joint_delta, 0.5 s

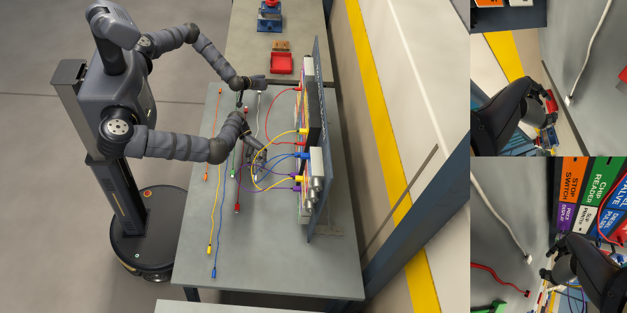R joints 68 -5 -108 67 31 -114 67, 528 -67 61, -11 -81 -57, 99 -14 0, 16, tips 15 25 125, 15 69 126, 7 43 74, -10 40 66, -21 39 59. L joints 62 58 -97 94 3 -72 47, 570 466 61, 9 81 -58, -99 11 0, 16, tips 15 -25 124, 16 -69 126, 6 -43 74, -10 -40 66, -22 -39 60. Torso joints 736. Base. Camera 435 -960 1260, 0 62 -78, 100 -1 0

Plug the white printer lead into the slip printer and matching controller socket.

R453512516495427530477499t500500500i500500500m500500500r500500500l500500500 L473506481480431583527499t500500500i500500500m500500500r500500499l500500500 B500500500
